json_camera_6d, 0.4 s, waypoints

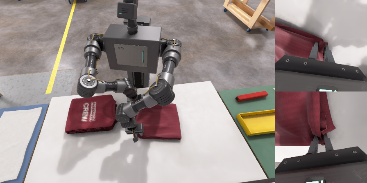R 11 117 1098, 31 59 75, -95 18 25, 21. L 10 294 960, 30 59 75, -95 18 24, 21. Base. Camera 956, -3 -61 -79
{"right": {"position": [0.011, 0.117, 1.098], "rotation": [-0.007, 0.786, -0.618, -0.952, 0.185, 0.246], "gripper": 0.021}, "left": {"position": [0.010, 0.294, 0.960], "rotation": [-0.007, 0.790, -0.613, -0.953, 0.180, 0.243], "gripper": 0.021}, "base": [0.000, 0.000, 0.000]}

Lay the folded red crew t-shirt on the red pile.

{"right": {"position": [0.016, 0.119, 1.100], "rotation": [-0.007, 0.790, -0.614, -0.938, 0.208, 0.278], "gripper": 0.012}, "left": {"position": [0.016, 0.296, 0.962], "rotation": [-0.006, 0.791, -0.612, -0.936, 0.211, 0.282], "gripper": 0.011}, "base": [0.000, 0.000, 0.000]}
